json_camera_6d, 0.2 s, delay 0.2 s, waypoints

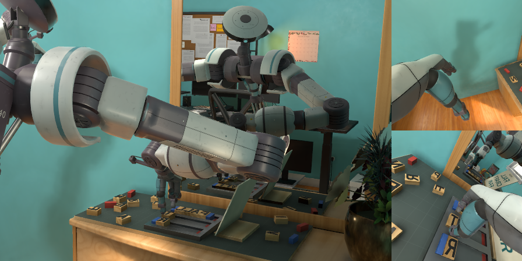R -98 272 1756, -2 98 17, 46 -14 88, 31, tips 22 23 153, 22 93 155, 9 54 87. L -602 -184 1879, -3 98 17, -25 16 -95, 119, tips 22 14 152, 30 -130 154, 6 -130 154. Camera 649, 3 -98 -17
{"right": {"position": [-0.098, 0.272, 1.756], "rotation": [-0.889, -0.097, 0.448, 0.458, -0.143, 0.877], "gripper": 0.031, "thumb": [0.022, 0.023, 0.153], "index": [0.022, 0.093, 0.155], "middle": [0.009, 0.054, 0.087]}, "left": {"position": [-0.602, -0.184, 1.879], "rotation": [0.967, 0.070, -0.245, -0.253, 0.159, -0.954], "gripper": 0.119, "thumb": [0.022, 0.014, 0.152], "index": [0.030, -0.130, 0.154], "middle": [0.006, -0.130, 0.154]}}

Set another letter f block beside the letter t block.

{"right": {"position": [-0.102, 0.251, 1.762], "rotation": [-0.941, -0.077, 0.330, 0.338, -0.155, 0.928], "gripper": 0.038, "thumb": [0.021, 0.017, 0.153], "index": [0.022, 0.099, 0.154], "middle": [0.009, 0.054, 0.092]}, "left": {"position": [-0.601, -0.183, 1.880], "rotation": [0.968, 0.070, -0.242, -0.250, 0.159, -0.955], "gripper": 0.119, "thumb": [0.022, 0.014, 0.152], "index": [0.030, -0.130, 0.154], "middle": [0.006, -0.130, 0.154]}}
